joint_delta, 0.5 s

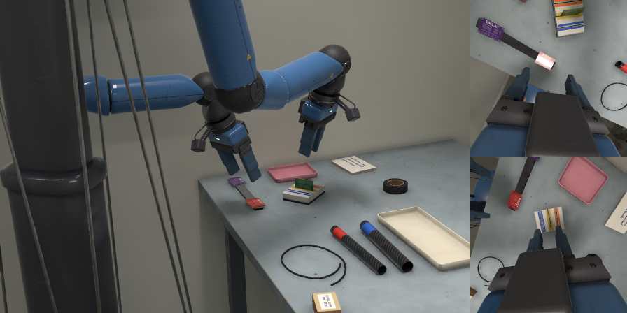R joints 22 9 86 17 -97 -97, 476 -302 929, 6 29 -96, 97 -23 0, 29. L joints -53 9 78 -2 -67 21, 376 -172 896, 23 -26 -94, -55 -83 9, 73. Torso joints 845. Camera -1180 -741 1539, 88 33 -34, 34 -94 -5

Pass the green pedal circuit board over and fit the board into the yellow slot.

done
